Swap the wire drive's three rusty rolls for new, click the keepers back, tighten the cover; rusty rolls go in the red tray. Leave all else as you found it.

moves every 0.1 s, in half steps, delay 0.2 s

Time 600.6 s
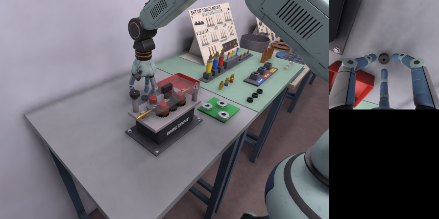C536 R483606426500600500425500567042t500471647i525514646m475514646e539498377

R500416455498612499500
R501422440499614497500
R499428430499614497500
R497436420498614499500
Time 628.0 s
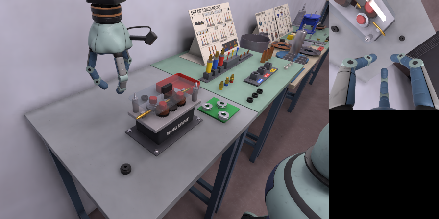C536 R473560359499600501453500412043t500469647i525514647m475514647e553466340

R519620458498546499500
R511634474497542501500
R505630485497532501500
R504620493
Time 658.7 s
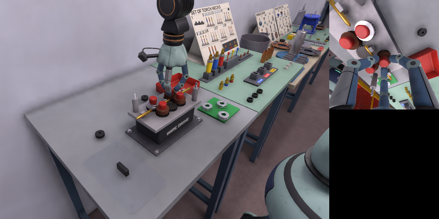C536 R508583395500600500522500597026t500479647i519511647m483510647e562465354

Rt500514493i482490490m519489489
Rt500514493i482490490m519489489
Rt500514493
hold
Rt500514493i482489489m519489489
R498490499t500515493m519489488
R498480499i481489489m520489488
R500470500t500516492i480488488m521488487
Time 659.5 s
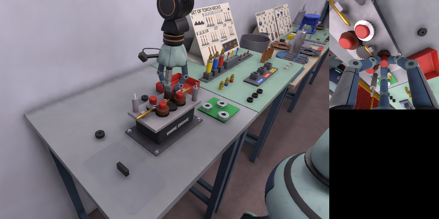C536 R508583395500600500522500597018t500483645i515509646m486508646e562465354

R496470503t500517492i479487487m522487486
R480488513
R461514525t500516492m521488487
R440544540i480488488m520488488
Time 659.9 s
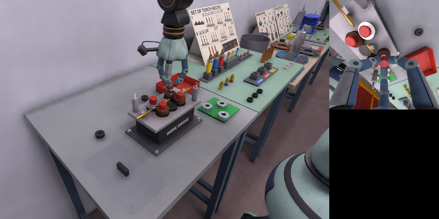C536 R507577396499600500522500597018t500483646i515509646m486508646e564463352

R430568548t500515492i481489488m519489488
R429584550500502500500t500516492m519488488
R435592546i480489488
R449598535
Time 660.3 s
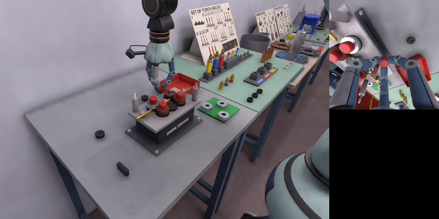C536 R496586404500600500522500597018t500483646i515509646m486508646e553473361

R466592523i481489488
R483568512
R495542502
R500516500502500501500
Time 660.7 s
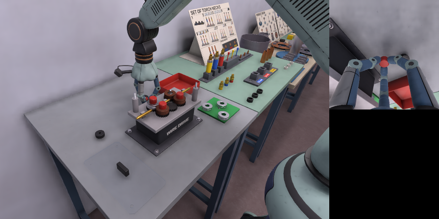C536 R485606412501600499523501597018t500483646i515509645m486508646e540490370

hold
hold
Rt500512494i486491492m515491491
Rt500504499i495497498m505497498
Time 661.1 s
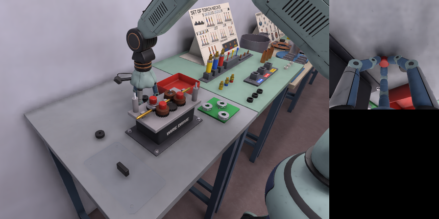C536 R484611412500600500523500597018t500483646i515509645m486508646e538493371

Rt500499500i501501500m499500500
Rt500497500i502502500m497501500
Rt500495500i504502500m496502500
R500498500t500493500i506504500m493504500
R501482498t500495500i505503500
R501460498500494500500i503502500
R504428491500470500500i501500501
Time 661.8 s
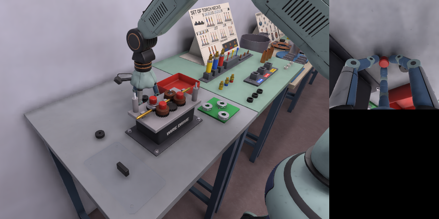C536 R484611412500600500523500597029t500477646i519511646m481510646e538493371

R510404480500446500500
R519396462500434500500
R528398443500430500500
R538410423499430497500
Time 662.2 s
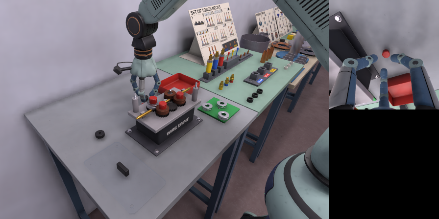C536 R485597410500600500502500600036t500474646i522513646m477513646e543484367

R543428408499430497500
R548452399498432499500
R550472398498436499500
R542502414499460497500
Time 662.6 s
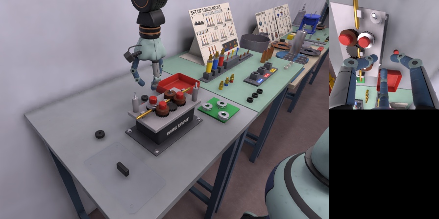C536 R492577394500600501451499587036t500474646i522513647m477513646e555468354

R530530435
R514544467
R505542489
R501526498
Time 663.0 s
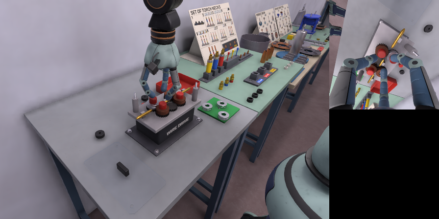C536 R501577375500600501427499568036t500474646i522513647m477513646e564461345

hold
R500500500
hold
Rt500504501i495498500m504498501
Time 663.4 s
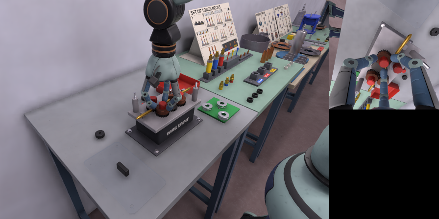C536 R502583374501600500427500568036t500474646i522513647m477513646e561463346

Rm508496501
Rt500505500i495497500m504498500
Rt500506500i496497500m505497500
Rt500508497i491495496m509495496
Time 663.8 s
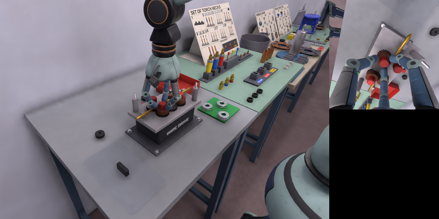C536 R502583374501600500427500568027t500478647i518511647m482510647e561463346

Rt500503500i498499500m503499500
Rt500505498i494496497m507496497
R500500500t500509496i488493494m513493493
Rt500511495i486492493m514492492
Rt500509496i489493494m512493493
Rt500508496i490494494m511494494
R500498500t500506497i493496496m508495496
R500490500
R500482500t500507497i491495496m509494495
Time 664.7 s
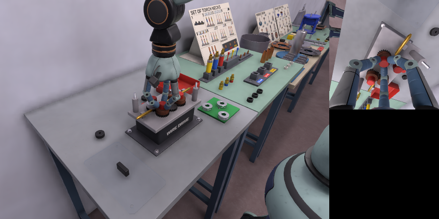C536 R502583374501600500427500568019t500482646i515508646m485509646e561463346

R500470500t500509496i488493494m512493493
R498468504500504500500i489494495m511493494
R480470522500532500500
R457474541500564500500
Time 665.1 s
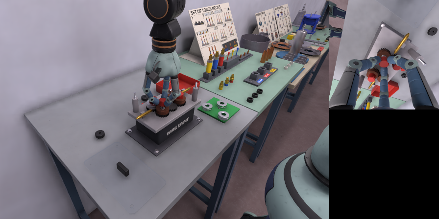C536 R502579374500600500427500568019t500482646i515508646m485509646e563461345

R434490566498578499500i488494494m512493494
R419510583499582502500t500511495i487493493m513492493
R420540581500580500500t500512494i485492492m515491492
R429568572500580500500m515490491
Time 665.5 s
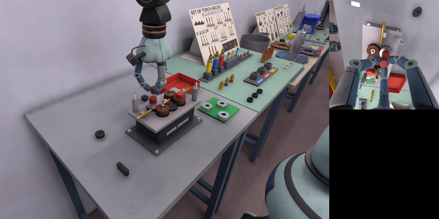C536 R493574383501600500460500591019t500482646i515508646m485509646e558465349

R444596555502582501500
R462610537501574503500t500512494i485491491m516490491
R475616523503546504500t500513494i484491491m517489490
R487610514
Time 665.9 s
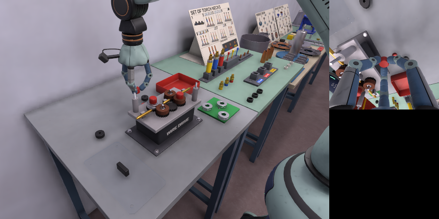C536 R478587398501600499520501598018t500483646i514508646m485509646e542481360

R496576505502502501500
R500544500
R501520498t500511495i487493493m514491492
Rt500509496i490494495m511492494
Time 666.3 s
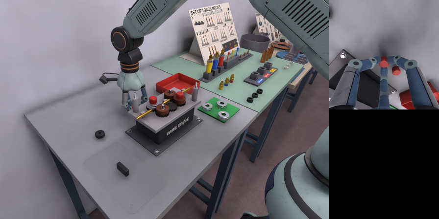C536 R475609402501600499540500592018t500483646i514508646m485509646e534494366

Rt500510496i488493494m513491493
Rt500512494i486492492m515490491
Rt500510496i488493494m512492494
R501502498t500503498i496498498m504497498
Rt500499500i501501500m499501500
Rt500497500i503502500m497502500
Rt500495500i504502500m496502500
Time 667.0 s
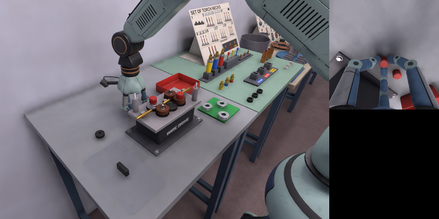C536 R475611402500600500540500592020t500482646i515508646m484509646e534495366

Rt500493500i507504500m494503500
R500496500
R500480500i503502500
R501460498500494500500
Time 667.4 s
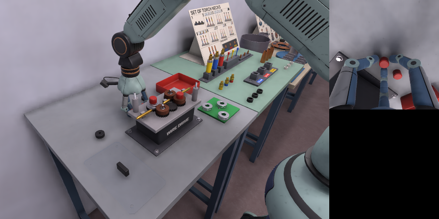C536 R475612402500600500540500592032t500476646i520512646m479512646e533495367

R512430495500466500500
R527408491500436500500
R550402484500422500500
R571406479500418500500
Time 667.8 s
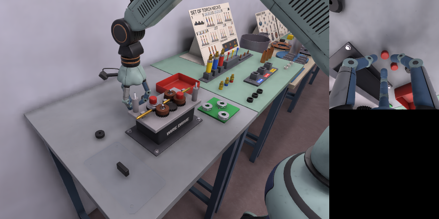C536 R476600401500600500523500597036t500474646i522513646m477513646e537489365

R586418475500418500500
R596434472499420497500
R605450467499420497500
R605466467499424497500
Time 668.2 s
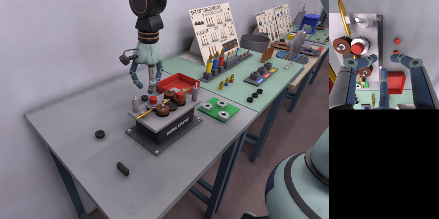C536 R492580396499600500462499593036t500474646i522513646m477513646e552472357

R589496473499452497500
R565524481
R533540492499498497500
R510540498
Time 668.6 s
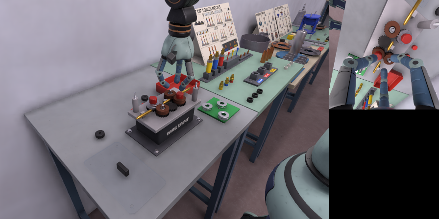C536 R513576389499600500426499568036t500474646i522513646m477513646e568460348

R500526500
hold
hold
hold
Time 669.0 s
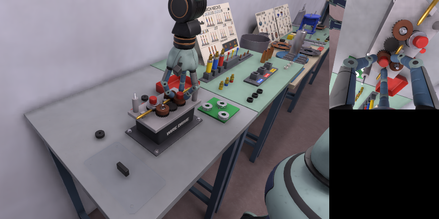C536 R515583389500600500426500568036t500474646i522513646m477513646e567461350

Rt500505500i496498500m504498500
Rt500509500i493496500
Rt500504500i497498500m504498500
Rt500504500i497498500m504498500
Rt500499500i497498500m504498500
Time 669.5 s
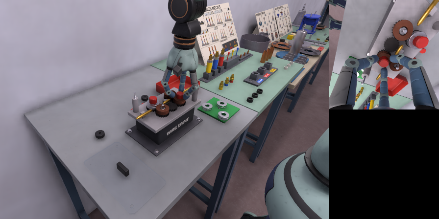C536 R515583389500600500426500568029t500478646i519511646m480511646e567461350

Ri500500501m501500500
Rt500507497i492495496m508495496
Rt500516493i482490489m518490489
Rt500516493i481489489m518489489
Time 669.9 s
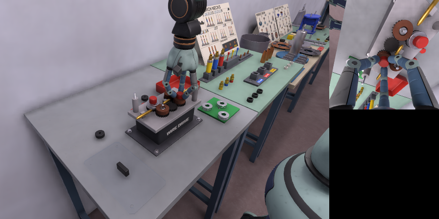C536 R515583389500600500426500568023t500480646i517510647m483510646e567461350

Rt500517491i480488487m520488487
R500498500t500517491i479488487m520488487
R500490500t500518491i479487486m521488487
R500480500
R500470500t500520489i476486483m524486484
R496468500500504500500
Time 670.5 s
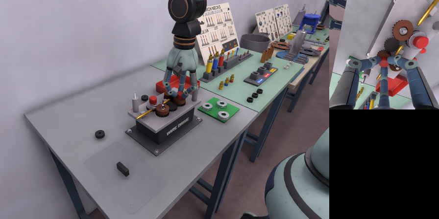C536 R515582389500600499426500568018t500483645i514509645m486509645e567461350

R470458501500528500500t500521488m524485483
R441452502500554500500i475485482
R411470505500566500500t500522487i474484481m526484481
R388494505500568500500i473484480
